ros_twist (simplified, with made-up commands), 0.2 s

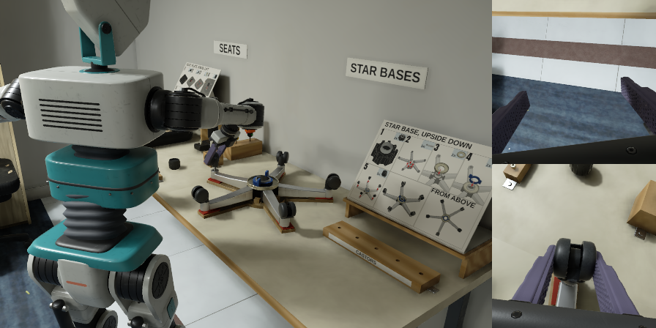R 659 -92 98, 22 50 -84, 91 -41 0, 47. L 399 279 170, 40 4 -92, -41 -89 -22, 128. Base. Camera -875 -651 692, 90 24 -35, 26 -97 1

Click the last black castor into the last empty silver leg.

right_twist: {linear: {x: 0.000, y: 0.000, z: -0.056}, angular: {x: 0.00, y: 0.00, z: 0.00}}
right_gripper: {position: 0.038}
left_twist: {linear: {x: 0.000, y: 0.000, z: 0.000}, angular: {x: 0.00, y: 0.00, z: 0.00}}
left_gripper: {position: 0.128}
cmd_vel: {linear: {x: 0.000, y: 0.000}, angular: {z: 0.00}}
